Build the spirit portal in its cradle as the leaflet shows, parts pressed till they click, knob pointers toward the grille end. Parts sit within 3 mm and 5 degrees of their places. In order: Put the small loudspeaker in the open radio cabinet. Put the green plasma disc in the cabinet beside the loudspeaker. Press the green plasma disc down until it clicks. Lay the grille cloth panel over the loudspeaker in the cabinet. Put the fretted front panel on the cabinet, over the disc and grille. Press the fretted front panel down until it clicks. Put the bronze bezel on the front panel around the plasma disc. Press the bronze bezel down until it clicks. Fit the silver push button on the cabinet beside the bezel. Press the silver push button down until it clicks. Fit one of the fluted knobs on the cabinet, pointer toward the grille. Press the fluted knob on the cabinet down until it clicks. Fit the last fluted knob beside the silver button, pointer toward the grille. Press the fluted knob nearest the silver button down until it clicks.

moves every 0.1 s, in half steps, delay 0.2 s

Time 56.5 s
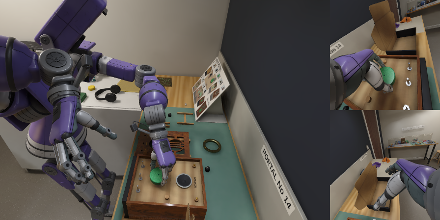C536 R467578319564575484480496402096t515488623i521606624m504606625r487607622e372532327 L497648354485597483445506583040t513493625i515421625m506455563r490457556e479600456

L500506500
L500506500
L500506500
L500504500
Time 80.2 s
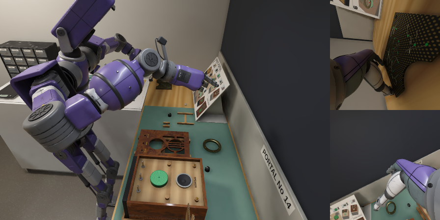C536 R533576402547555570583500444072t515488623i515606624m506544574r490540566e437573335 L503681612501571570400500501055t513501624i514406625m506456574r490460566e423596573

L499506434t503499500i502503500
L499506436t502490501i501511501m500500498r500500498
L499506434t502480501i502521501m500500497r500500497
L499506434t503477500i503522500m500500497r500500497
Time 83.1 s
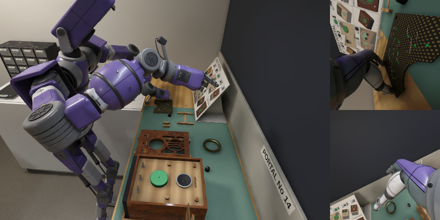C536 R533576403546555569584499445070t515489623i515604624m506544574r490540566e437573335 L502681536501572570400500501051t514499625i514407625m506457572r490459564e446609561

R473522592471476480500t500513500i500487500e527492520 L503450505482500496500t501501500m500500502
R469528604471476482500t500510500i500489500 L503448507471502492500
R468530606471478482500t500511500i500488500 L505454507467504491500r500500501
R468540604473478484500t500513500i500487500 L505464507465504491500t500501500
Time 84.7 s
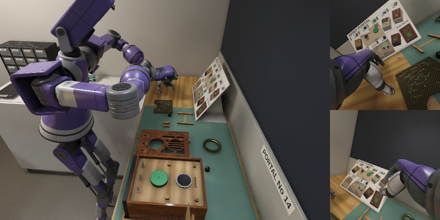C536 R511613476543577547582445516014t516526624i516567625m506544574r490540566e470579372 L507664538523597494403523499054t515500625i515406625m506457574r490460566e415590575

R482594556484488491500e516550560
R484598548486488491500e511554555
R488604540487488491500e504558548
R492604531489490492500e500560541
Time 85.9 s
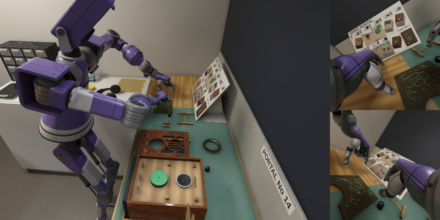C536 R505663496547580538567440544017t515524625i515569626m506544574r490540566e472611397 L508665538525596486403525498054t515500625i515406625m506457574r490460566e413590575

hold
R500524498498498500500 L500524500t500495500i500505500
R500548498 L500546500t500490500i500511500
R500552498e482550496 L498550500t500489500i500511500
R500540498e482544496 L500540502t500490500i500511500
R500536498 L498534500t500490500i500511500
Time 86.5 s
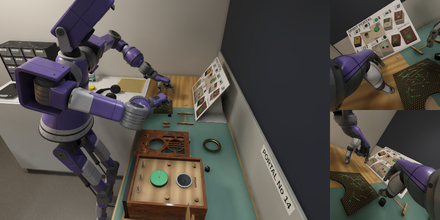C536 R505668495547580537567440545017t515524625i515569626m506544574r490540566e471614397 L508670538525596486403525498046t515496625i515412626m506457574r490460566e416591575

R500530500500500500500 L500528500t500490500i500512500
R498520500 L500518500t500491500i500506500
Lt500500499
R500500500 Lt501488497i502515496m500500499r500500499
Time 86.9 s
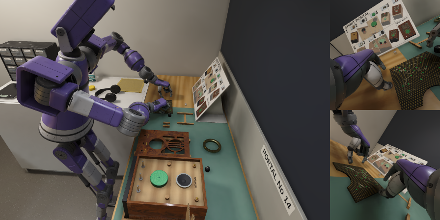C536 R505675495547580537567440545017t515524625i515569626m506544574r490540566e468621397 L508677538525596486403525498026t515483625i515426626m506457574r490460566e419594574

Lt500499500i500502500m500500501r500499500
Lt500497501m500500501
Lt501490498i501508498m500500499r500500499
Lt500499500i500498500m500500499r500501500
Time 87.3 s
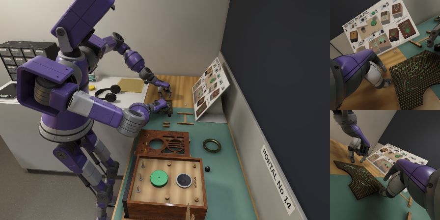C536 R505676495547580537567440545017t515524625i515569626m506544574r490540566e468622397 L507678538525596486403525498014t515475624i516435625m506457574r490460566e419594574

Lm499500500
L500502500i499492502m500500501r500500501
R502502500 L500504500
R502504502 L498506498
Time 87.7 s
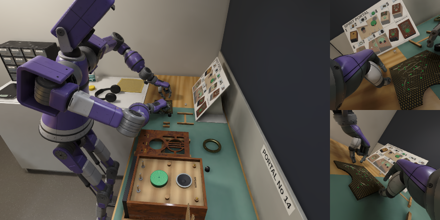C536 R505676495547580537567440545017t515524625i515569626m506544574r490540566e468622397 L508678538525596486403525498014t515474624i516432625m506457574r490460566e419594574

R501504504 L498508498
R501504504 L498508498t500501500
R501504504 L498510500
R503504505 L498510500500498500500t500502501
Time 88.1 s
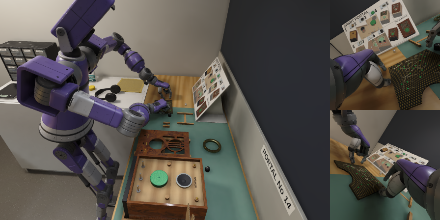C536 R505677496547580537567440545017t515524625i515569626m506544574r490540566e468622398 L507679538526596486403525498016t515475624i516430626m506457574r490460566e420594574

R503504507 L498506498
R503502507 L499506494t500504501
R501500506 L500504492t501505501
R501500506t501497500 L500504492t501506501
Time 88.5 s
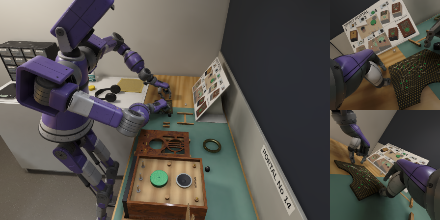C536 R506677497547580537567440545016t515526624i515569626m506544574r490540566e468623398 L507679538526596487403525497014t514472624i516430626m506457574r490460566e419595574

R501500506 L500502490t502506502
R501500506 L498502489t503507502
hold
Rt503498501 L499504494t505507501
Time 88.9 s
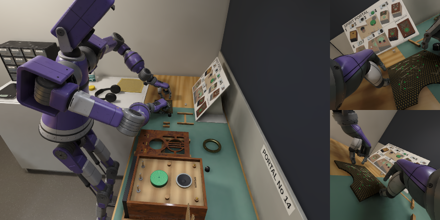C536 R506677498547580537567440545017t513525624i515569626m506544574r490540566e468623400 L507679537526596487403526497015t512473624i516430626m506457574r490460566e420595574

Lt506507501
Rt504499501
R500500502t505499501 L499504494t507507501
R500490502 L499492494t508506501
R500474502t506499501 L499476494t508506501
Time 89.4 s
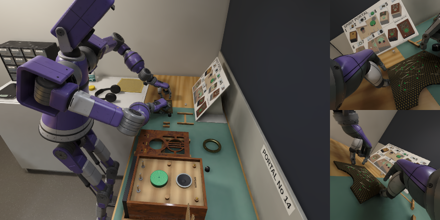C536 R506677498547580537567441545017t513524624i515569626m506544574r490540566e468623400 L507679536526596487403526497017t512475624i516430626m506457574r490460566e420595574

R503448496t506501500e515468487 L502450490t508503501
R504426489t507504500e519452479 L506428483
R506414481502502500500t507505499e520444471 L508414473498502500500t507498500
R510412471t507506499e518442463 L512410464t507496500
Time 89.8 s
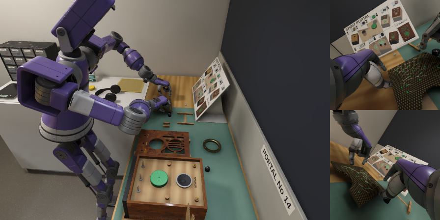C536 R506670497547580537567441545022t513520625i515569626m506544574r490540566e469620398 L507672536526596487403526497023t514482625i516430626m506457574r490460566e418593575

R512416460t507507499e514442454 L516416450t507495499
R516422452502502500500t507507499e505444446 L520424441498504500500t507495499
R520430441t508508499e498446438 L525430430t508495499
R522438435502502500500e493450433 L528438424
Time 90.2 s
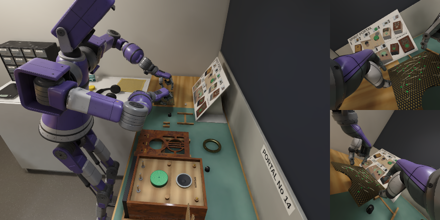C536 R508653490547580537567441544021t513521625i515569626m506544574r490540566e473608390 L510654528526596486403526498020t514479625i516430626m506457574r490460566e415590575

R525448428500502500500t508509499e488456430 L529448418500502502500t508497500
R525452426500504500500t508509498e480458429 L530454414500504500500
R529460420e472464427 L531460408498504500500t508498500
R526466422502502500500t508508498e469468430 L531466410
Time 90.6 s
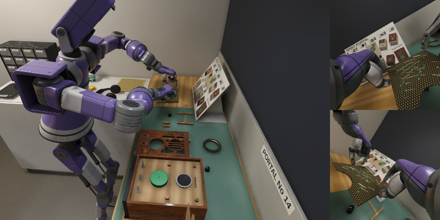C536 R513641475548580535568441543019t514523625i515569626m506544574r490540566e472597376 L516643514525596486403525500017t514476624i516430626m506457574r490460566e424591573

R522476431502502500500e471478441 L529476418498504500500t509498500
R517482446502504500500t509507499e476486456 L522482433
R508490471e484492476 L513490458t510499500
R501496494
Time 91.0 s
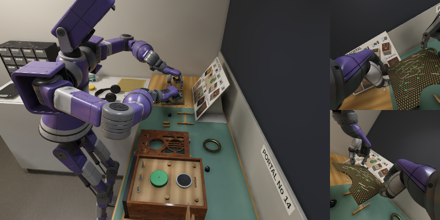C536 R519635459548580534569441541017t514525624i515569626m506544574r490540566e466590362 L522637498525596486403526503016t514475624i516430626m506457574r490460566e439593568

hold
Lt511499500
hold
Rt510507499
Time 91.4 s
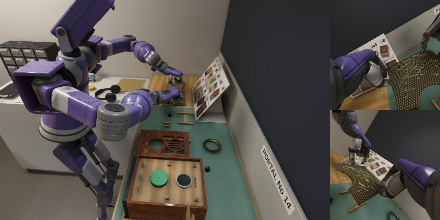C536 R520634456549581534570441541017t514524624i515569626m506544574r490540566e464589359 L523636495525596486403526503017t514475624i516430626m506457574r490460566e443594565

L497498493
Lt512499500
B500499500
B500496500
Lt512499499 B500490500
Rt510508499 B499483500
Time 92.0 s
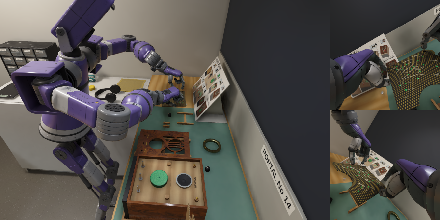C536 R520634456549581534570441541017t514524624i515569626m506544574r490540566e464589359 L523636495525596486403526503017t514475624i516430626m506457574r490460566e443594565

Rt511508499 Lt513499499 B499476500
B499471500
Lt513499500 B499468499
B499466499
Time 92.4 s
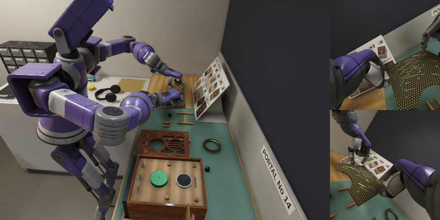C536 R519634448549581534570441541018t514524625i515569626m506544574r490540566e463589349 L522636487525596486403526503017t514476624i516430626m506457574r490460566e442594556

B499464499
B499464500
Rt511509498 B499465500
B499469500
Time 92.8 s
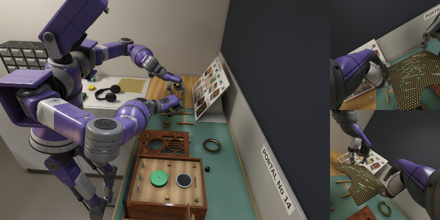C536 R517634433549581533570441541018t514524625i515569626m506544574r490540566e461589334 L521636473525596486403526503017t515476624i516430626m506457574r490460566e441594541

Lt513498500 B499474500
B499479500
B499484500
B500491500
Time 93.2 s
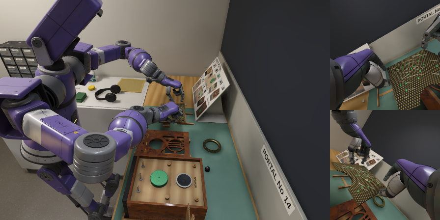C536 R516634422549581534570441541017t515524624i515569626m506544574r490540566e460589325 L519636461525596486403526503017t515476624i516430626m506457574r490460566e440594532

Lt514499500
Rt512509498
hold
hold
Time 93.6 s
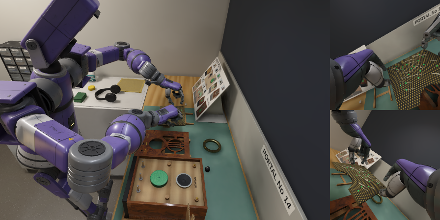C536 R516634417549581534570441541017t515524624i515569626m506544574r490540566e459589320 L519636456525596486403526503017t515476624i516430626m506457574r490460566e439594527

Lt513498500
hold
Rt512508498 Lt513497499
hold
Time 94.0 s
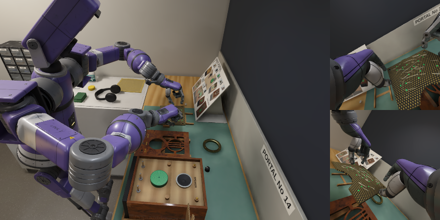C536 R516634418549581533570441541017t515524624i515569626m506544574r490540566e459589320 L519636457525596486403526503018t515476625i516430626m506457574r490460566e439594527

hold
Lt512498499
hold
hold
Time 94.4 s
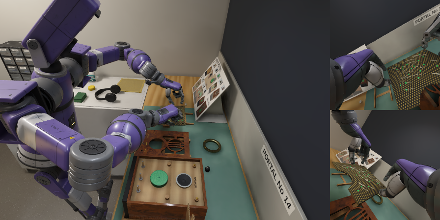C536 R516634418549581533570441541017t515524624i515569626m506544574r490540566e459589320 L519636457525596486403526503016t515475624i516430626m506457574r490460566e439594527

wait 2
Lt511499500
hold
R499498506t511509498 L498498489t511500500
R498496479504506501500 L497496463
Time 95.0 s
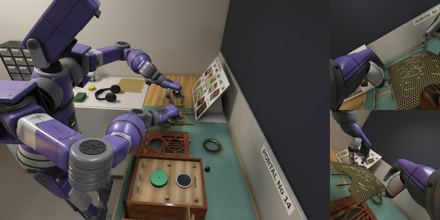C536 R516634418549581533570441541018t515524624i515569626m506544574r490540566e459589320 L519636457525596486403526503016t515475624i516430626m506457574r490460566e439594527

R497492444504514501500 L498494430496500501500t511499500
R496492418504520501500e461496449 L497494404
R495494405504522503500e454496446 L496496391
R495498405504524503500e448500445 L496498389
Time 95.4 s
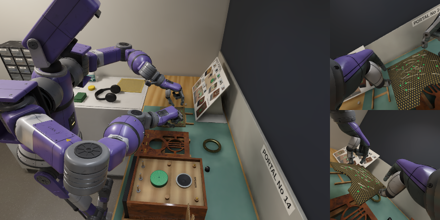C536 R516633412550581532572441537017t515524624i515569626m506544574r490540566e457589316 L519635452525596485403526503017t514476624i515430626m506457574r490460566e444595524

R495500405506524501500e444504446 L496498391
R495498403506524501500e441502449 L496498389
R495502405505522503500e440502453 L494502391
R494500407504522503500t511505499e441500459 L494498391
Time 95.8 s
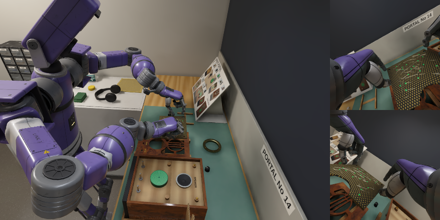C536 R515633391554581524577441524015t515526624i515569626m506544574r490540566e446588304 L519635431525596485403526503018t514476624i515430626m506457574r490460566e458597511

R495502405504524501500t511504499e439500461 L496498391t512497500
R493504405504524501500t511502499 L496502391
R494504407505522503500t510501500 L496502391e539504398
R494504409505522503500t510500500 L493504393e531502398
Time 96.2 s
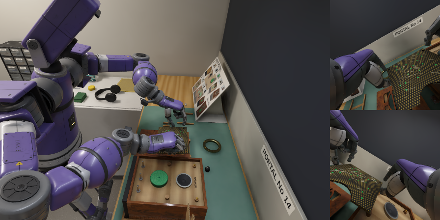C536 R515633369556581516581442509013t516529624i515569626m506544574r490540566e432588295 L518635410525596485403525503018t514476624i516430626m506457574r490460566e470599494

R495506405504524501500t510499500 L494504391e523502395
R494510409504520501500t510499500 L495508395t511498500e517508397
R496516411504514501500t510498500 L494512397e510510400
R497524434502508500500 L496522420e501514423
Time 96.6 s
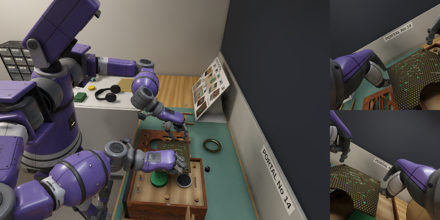C536 R514634348557581509582443495013t515528624i515569626m506544574r490540566e420589289 L517636390525596485403525503017t514475625i515430626m506457574r490460566e477600474

R498528461t510498501 L497528446e496514448
R497524487t510498501 L497524473t511498499e497514473
R498512502t510498501 L497512487
Rt510498500
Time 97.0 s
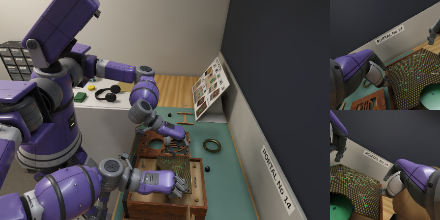C536 R513639333558582505581443488015t515526624i515569626m506544574r490540566e411590287 L517640374525596485403525503016t514475625i516430626m506457574r490460566e478602459

hold
Rt510499500 Lt510500500
R500500508
hold
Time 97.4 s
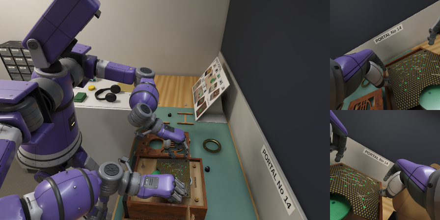C536 R513640332558582505581443488017t514524624i515569626m506544574r490540566e410590287 L517642374525596485403526503015t514474624i516430626m506457574r490460566e478603458

Lt510500500
Rt510501500
Lt510500500
hold
Rt509501500
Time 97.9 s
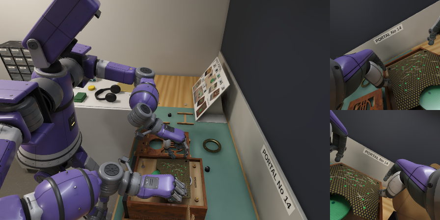C536 R513640332558582505581443488018t514523624i515569626m506544574r490540566e411590287 L517642373525596485403526503016t514475624i516430626m506457574r490460566e478603458

hold
hold
R518504510503498505500 L515504495499498504500t510500501
R537508510505498507500 L534508495499498506500
R545510509505498507500 L544510497500500508500
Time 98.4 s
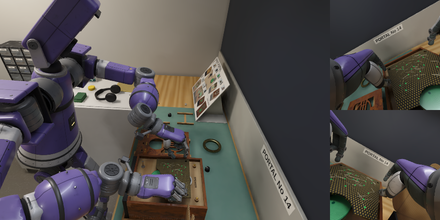C536 R513640332557582505582443488017t514524624i515569626m506544574r490540566e411590287 L517642373525596485403525503017t514475624i516430626m506457574r490460566e478603458

R541510510503500507500 L540510496498500508500
R527508509503500505500 L524506495
R513508509 L507506493498500502500
R503508507 L501506494t510498499
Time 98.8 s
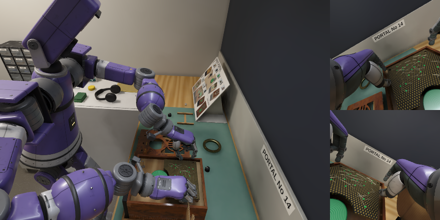C536 R522643332553585506585448488017t514525624i515569626m506544574r490540566e418590289 L525645374520597486402520502018t514476625i516430626m506457574r490460566e477604456

R500508508 L499506494
R500508508 L497508493
R500506508 L497506493
L497504493
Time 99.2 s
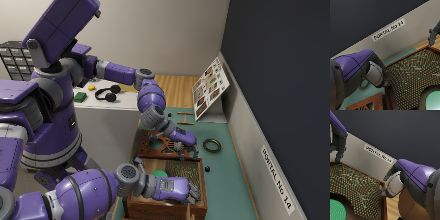C536 R523645332552585506585448488017t514525624i515569626m506544574r490540566e420591289 L526646374519597486402520502017t514475624i516430626m506457574r490460566e477604456

Rt509499500
R500502508
Lt509500500
hold
Rt509498501
L497502493500500502500
R500500508501500504500 L497500493499500504500
R500502508503500507500 L497500493499500506500
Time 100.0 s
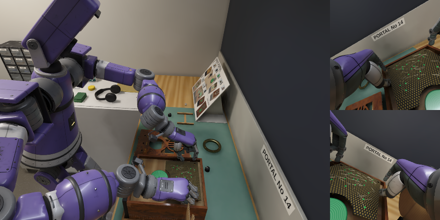C536 R522645332553585506585448488016t514525624i515569626m506544574r490540566e420591289 L526647374519597486402520502016t514475624i516430626m506457574r490460566e477605456

R500502508t509498500 L499500494499500504500t509500501
R498504508 L497502493
Rt509499500
Lt509500500
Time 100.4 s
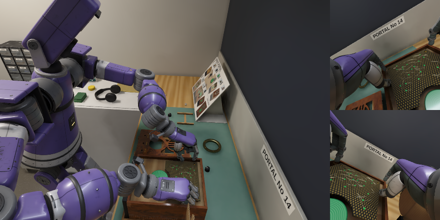C536 R523645332550586506586451488018t514524624i515569626m506544574r490540566e420591290 L526647374517598487401517502017t514476624i516430626m506457574r490460566e477605456

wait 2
R500502502 L498500498t508500500
R498502498 L498500502
R499502496 L499500506
R499502496 L499500506t506501500e500494508
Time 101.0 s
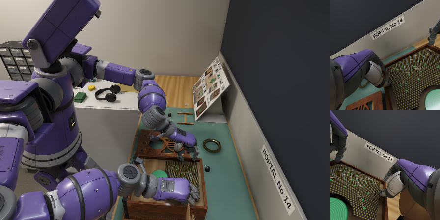C536 R522646332550586507586451488017t515524624i515569626m506544574r490540566e420591290 L526647374517598487402517503017t515475624i516430626m506457574r490460566e477605456

R499500496t505499501 L499500504
R498498498t503499500 L498496502t503501500
R498492500t501500500 L498492502t501501500
R500482502 L500482502
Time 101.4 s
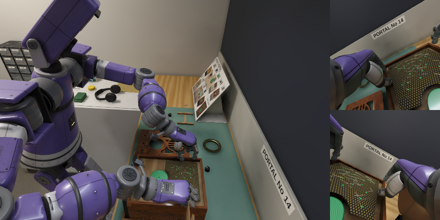C536 R522646331550586507586451487017t519524625i515569626m506544574r490540566e419590289 L526647375517598486402517503017t519475624i516430626m506457574r490460566e477604457

R500468500t499500500 L500468502t499501500
R500456498t498500500e493478496 L502456502t498500500
R501452496t496500500 L502452502t496500500
R500458498 L500460502
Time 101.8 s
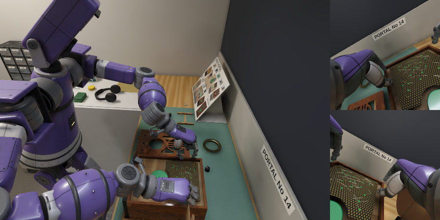C536 R522642331550586508586451487018t520524625i515569626m506544574r490540566e418589289 L526643376517598486401517502017t520476624i516430626m506457574r490460566e478602458

R500474498t497500500 L500474502
R500490500
hold
R500500500
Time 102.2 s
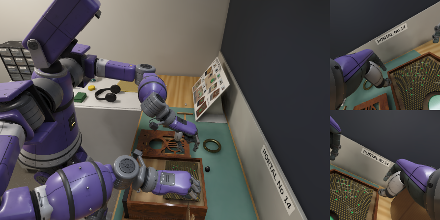C536 R522634331550586507586451487018t516524625i515569626m506544574r490540566e417586288 L526635376516598486401517502017t516476624i516430626m506457574r490460566e478599458

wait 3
Lt499503501i500495501m499500504
Lt499514502i500483502m499497521
Lt499527500i503474500m498475542
Lt500531498i507472498m498451544
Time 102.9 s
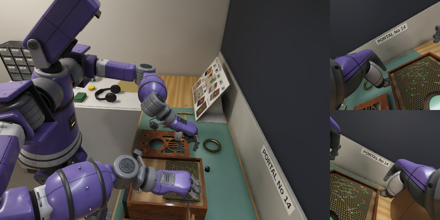C536 R522634330550586507586451487018t515524625i515569626m506544574r490540566e417586288 L526635376516598486401517502019t515477625i515429626m506457575r490460566e478599458

Lt500523497i506480497m501443528
Li505490498m502463508
Lm502481500
hold
